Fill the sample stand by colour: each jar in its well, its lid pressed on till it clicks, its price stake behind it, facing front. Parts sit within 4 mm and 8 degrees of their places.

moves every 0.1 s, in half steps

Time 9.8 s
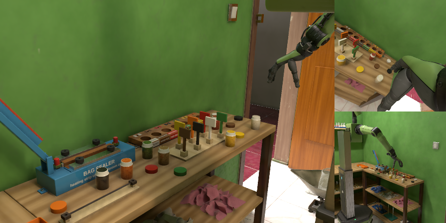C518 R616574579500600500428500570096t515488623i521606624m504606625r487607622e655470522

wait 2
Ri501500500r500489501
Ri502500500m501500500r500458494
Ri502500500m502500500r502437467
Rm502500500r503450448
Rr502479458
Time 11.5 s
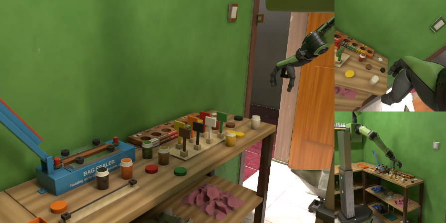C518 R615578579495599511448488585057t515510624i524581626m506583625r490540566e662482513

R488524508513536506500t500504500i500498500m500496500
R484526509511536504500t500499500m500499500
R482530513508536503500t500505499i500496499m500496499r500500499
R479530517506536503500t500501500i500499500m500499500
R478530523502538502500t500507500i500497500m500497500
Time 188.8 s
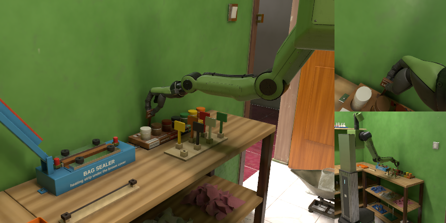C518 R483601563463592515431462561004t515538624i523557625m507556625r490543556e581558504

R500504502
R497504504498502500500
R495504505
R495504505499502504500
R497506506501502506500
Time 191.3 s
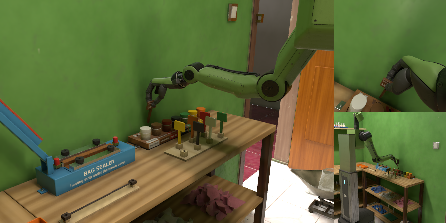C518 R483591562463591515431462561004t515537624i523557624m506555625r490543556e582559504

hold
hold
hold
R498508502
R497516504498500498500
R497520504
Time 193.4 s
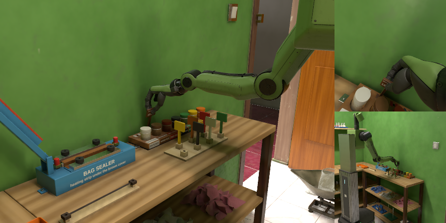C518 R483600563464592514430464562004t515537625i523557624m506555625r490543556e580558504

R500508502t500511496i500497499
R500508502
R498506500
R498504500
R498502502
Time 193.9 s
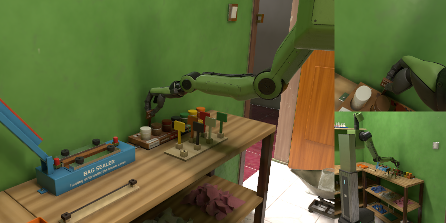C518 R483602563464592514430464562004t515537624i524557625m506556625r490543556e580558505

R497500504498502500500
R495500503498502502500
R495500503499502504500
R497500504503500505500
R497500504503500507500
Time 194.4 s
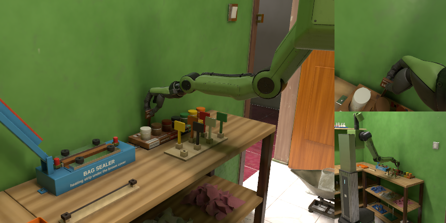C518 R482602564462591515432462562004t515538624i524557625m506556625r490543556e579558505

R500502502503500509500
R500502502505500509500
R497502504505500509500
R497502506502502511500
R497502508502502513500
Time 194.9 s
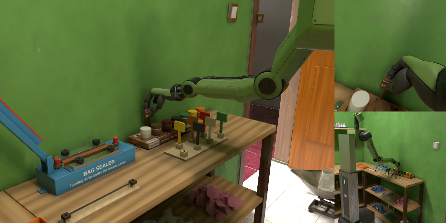C518 R481602565455588517435455562004t515538624i524558625m507556626r490543556e580558505

R498504510502502513500
R498506510502502511500t500509497i499494498
R498504510502502511500
R499504508501502508500
R499506508501502508500
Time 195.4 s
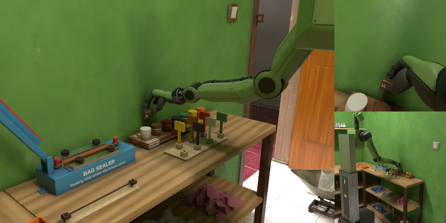C518 R480603567447583519441448562004t515538624i524559625m507557626r490543556e580558506

R499508506501502508500
R499508504m499492496
R497504504502500502500
R498502502502500502500
hold
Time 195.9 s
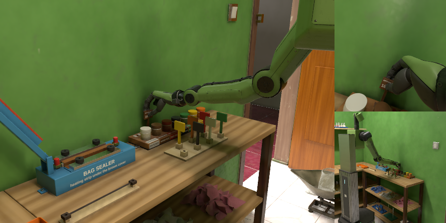C518 R480604568445581520444446562005t515538624i524559625m506557626r490543556e579557507

hold
hold
R500504502
R500506502
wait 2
R500500500t501508498
R500502500t500504499i499497499m500496498
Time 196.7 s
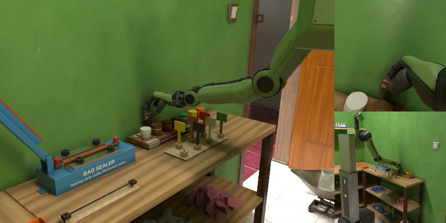C518 R480605568445581520444446562005t515538624i524559625m506557626r490543556e579557507

Rt500499500i500501500m500501500
R500502500t500499500i500502500m500502500
Rt500497500i500502500m500503500
Rt500497500i500502500
Ri500502500m500502500
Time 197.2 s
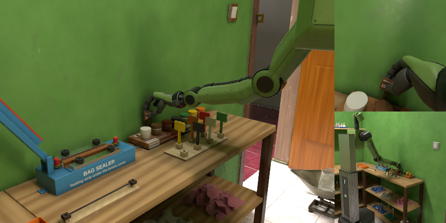C518 R480605568445581520444446562011t515535624i524562626m506561627r490543556e579557507

Rt500498500i500501500m500503500r500499501
Ri500499500m500501499r500499505
R500498500t500498500r500498506
R502482498i499499500r500498506
R503466496500500498500t501495501i499503500m500503500r500499505
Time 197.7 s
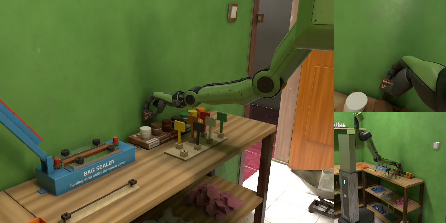C518 R480604568445581520444446562015t514532624i524562626m506562626r490540562e580557507

R506466491503498492500t501494501i500505500m500505500
R509476483508494487500t500495500i500504500
R515486472512490480500
R518488467515486472500
R518490465515484470500
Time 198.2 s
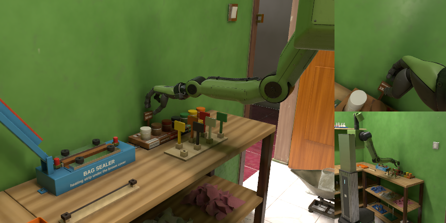C518 R484598563456586524432450554025t515527624i524566626m506567626r490540566e585561502

R516492466515484470500
R514494468513482470500
R512494468511482469500
R512494468509482469500
R511494469509480471500
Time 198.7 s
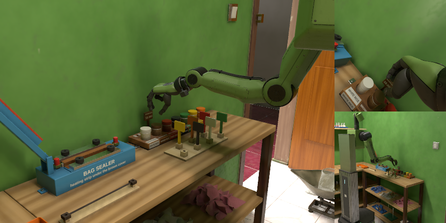C518 R489597555476593529413467536025t515526624i524567626m506567626r490540566e585562497

R511492469509478471500
R511492471509478471500
R513494472509476473500
R515496474509476473500
R514496476509476473500
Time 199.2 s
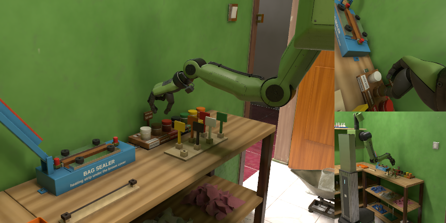C518 R493595548494594534402489515025t515526624i524567626m506567626r490540566e583562494

R514496478506474475500
R514498478506474475500
R516498478506474475500
R516498478504474476500
R516496480504472476500
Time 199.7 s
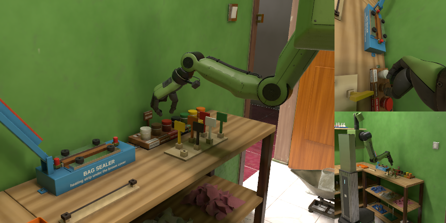C518 R497594542507591540401511491025t515526624i524567626m506567626r490540566e579561493

R516496480504470476500
R516498480504470478500
R517500483504470478500
R519500485504470478500
R522504490504470478500
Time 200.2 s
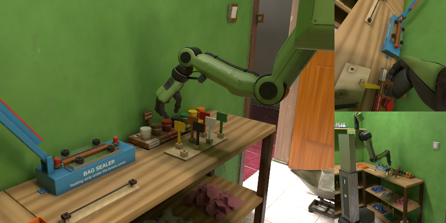C518 R502594538513588546410530467025t515526624i524567626m506567626r490540566e577560492

R524508492502470478500
R528512493502472478500
R527512495501472482500
R523512498500478486500
R516508499500484490500
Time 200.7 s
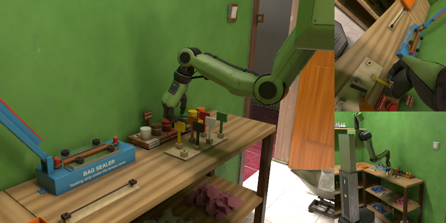C518 R509596536515584552430546446025t515526624i524567626m506567626r490540566e576560492

R508504501501492494500
hold
hold
hold
R500514498
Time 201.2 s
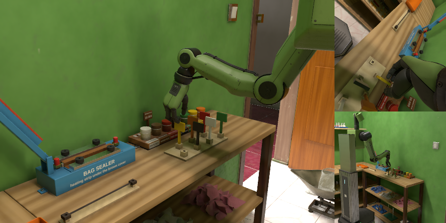C518 R510597536516584552433548443025t515526624i524567626m506567626r490540566e577559493

R500530498
R500536498
R500530500t500505500i500495500m500495500
R500524500i500494500m500494500
R500518500t500505500i500494500m500494500
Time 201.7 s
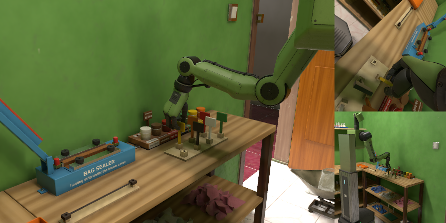C518 R510604536516584552433548443020t515529624i524564626m506564626r490540566e578560492

Rt500504500i500494500m500494500
Rt500504500i500494500m500494500
R500500500t500504500i500493499m500494499
Rt500502499i500497499m500498499
Rt501507498i499496498m500497498r500500499
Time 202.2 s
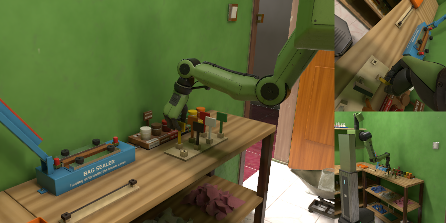C518 R510606536516584553433548443010t515532625i525557626m506557626r490540566e578560492

R500500500t501508497r500500497
R500498500t501507498
R500486500r500500497
R502474502t500505499r500500497
R502468502
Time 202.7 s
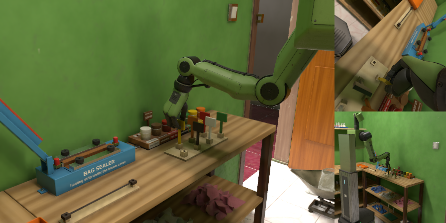C518 R510604536516584552433548443009t516534624i524557626m507557626r490540562e578560492

R502470502
R500480502r500501498
Rt500504499
Rr500501499
hold
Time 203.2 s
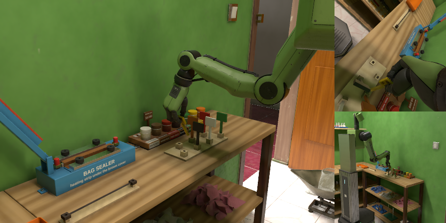C518 R510599536516584552433548443005t515535624i524555625m507556625r490541559e577560492

Rm500498499
hold
hold
hold
hold
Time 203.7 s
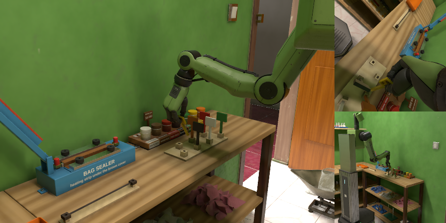C518 R510599536516584552433548443005t515535624i524555625m507556625r490541559e577560493

R496498510502508502500t500506498i499497499m499497499
R490494523503516507500t500509497i499495499m499496498r500501499
R484488536504524511500t500509497r500501498
R478484543504530515500m500496498
R477482549504534515500t501509497r500501498
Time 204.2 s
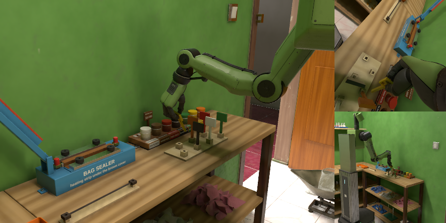C518 R508597542518584552423545454004t515536623i524555625m506556625r490542557e576559496

R479478553503536517500
R483478552501536516500
R489478551501534516500
R496480548501534518500
R500482545501534518500
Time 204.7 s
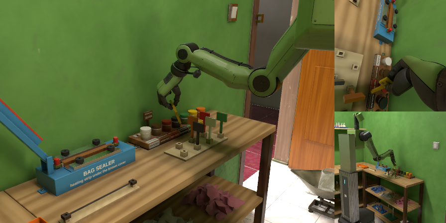C518 R503591556521586546406531485004t515536623i524555625m506556625r490543556e576556505

R505484541502532521500
R509484540502532523500
R511486541502532523500
R511484544500532522500
R512486549500532522500
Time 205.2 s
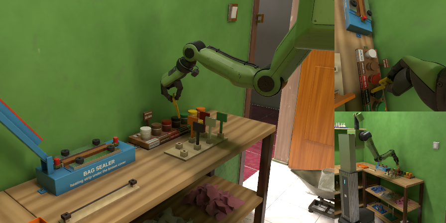C518 R505587567517590541402512515004t515536623i524555625m506556625r490543556e581557510

R515488555501532520500
R520492562502530523500
R525494567504530525500
R531498566505526527500
R533498567509524528500
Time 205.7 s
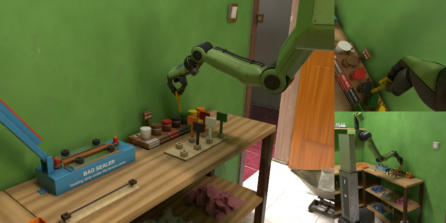C518 R510585583508592539409490541004t515536623i524555625m506556625r490543556e590556518

R537502569509522530500
R540506574507522532500
R543520582502522525500
R540528588495524515500
R531526576492522509500
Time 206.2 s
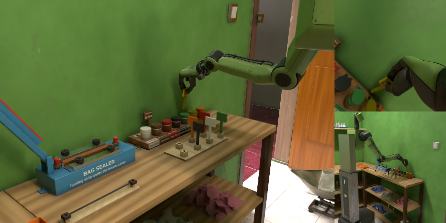C518 R519588601495590542423470556004t515536623i524555625m506556625r490543556e599553526

R523518555493516505500
R514510527496510501500
R507502507
R502498500
hold
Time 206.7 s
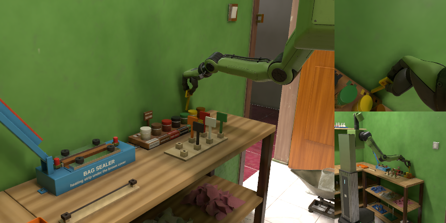C518 R523592611497592539431470565004t515536623i524555625m506556625r490543556e598551529

hold
hold
R500508498501500504500
R503518496501500508500
R503526496500500510500
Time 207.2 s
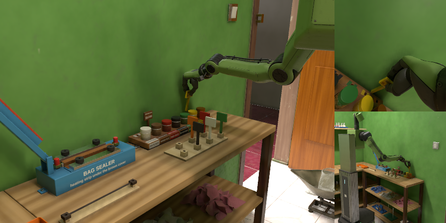C518 R523594611494592539431468565004t515536623i524555625m506556625r490543556e599551529

R502524498500500510500
R500516498
hold
hold
Rt500509498i499495498m500497500
